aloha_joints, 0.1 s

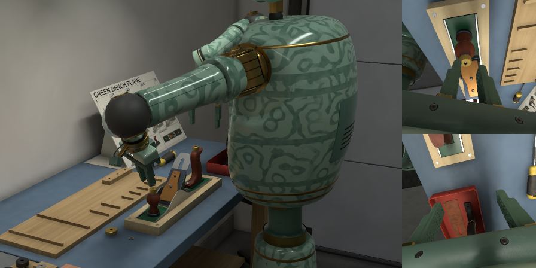R joints 102 47 -111 131 109 -88 20, 373 -177 1073, 1 1 -100, 100 1 1, 80. L joints 74 71 -96 131 98 -65 143, 352 215 1017, 1 -39 -92, 93 -35 15, 24. Torso joints 457. Base. Camera -453 1501 1616, 43 -85 -30, -89 -45 0
[1.299, 1.246, -1.680, 2.280, 1.710, -1.132, 2.490, 0.22, 1.785, 0.820, -1.943, 2.288, 1.902, -1.541, 0.344, 0.73, 0.457, 0.000, 0.000, 0.000]

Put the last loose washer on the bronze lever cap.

[1.302, 1.232, -1.779, 2.235, 1.574, -1.266, 2.418, 0.22, 1.787, 0.822, -1.943, 2.288, 1.902, -1.543, 0.344, 0.73, 0.457, 0.000, 0.000, 0.000]
